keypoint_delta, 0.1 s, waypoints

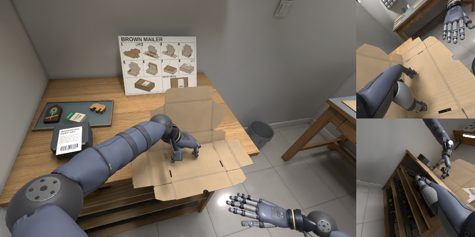R 331 684 186, -38 92 12, -87 -40 30, 30, tips 55 104 74, 27 145 95, 4 154 102, -17 145 98, -40 121 88. L 87 579 375, -2 100 -2, -92 -2 -39, 82, tips 15 -1 125, 23 -100 126, 6 -95 125, -10 -40 65, -21 -39 59. Base. Camera 1437, 8 70 71, 99 -11 0

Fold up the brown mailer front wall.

R445518499495498507504501507t500500500i500500501m500499500l499502497 L500517500493500498506499505t500506499i501500499m500496500r500500502l501500501 B499500500
